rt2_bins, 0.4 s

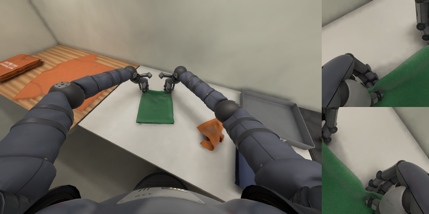R 704 -47 18, -17 12 -98, 97 22 -14, 3, tips 19 39 123, 27 58 126, 4 56 125, -13 53 122, -28 54 110. L 707 108 18, -17 -12 -98, -97 22 14, 4, tips 16 -41 122, 19 -60 125, 4 -59 124, -13 -55 122, -28 -56 110. Base. Head 0 52. Camera 125 0 566, 62 0 -78, 0 -100 0

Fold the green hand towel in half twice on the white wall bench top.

0 126 128 139 133 138 128 255 128 130 128 128 128 128 128 127 128 128 127 128 128 126 128 125 128 139 121 138 128 255 128 128 128 128 128 128 128 129 128 128 128 128 128 128 128 128 128 128 128 128
